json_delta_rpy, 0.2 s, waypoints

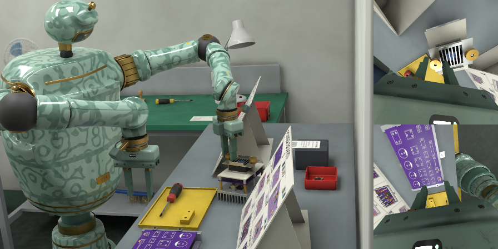R 421 -141 175, -1 -1 -100, -95 -32 1, 42. L 437 288 131, -1 0 -100, 90 -44 -1, 35. Base. Camera 1336 -1172 754, -56 78 -29, 82 56 -8

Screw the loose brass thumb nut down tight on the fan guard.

{"right": {"position": {"x": -0.3, "y": -0.2, "z": -0.4}}, "left": {"position": {"x": -0.5, "y": -0.1, "z": -0.5}, "rotation": {"roll": 0.5, "pitch": 0.0, "yaw": 18.5}}, "base": {"forward": 0.0, "left": -0.2, "turn_left": 0.0}}
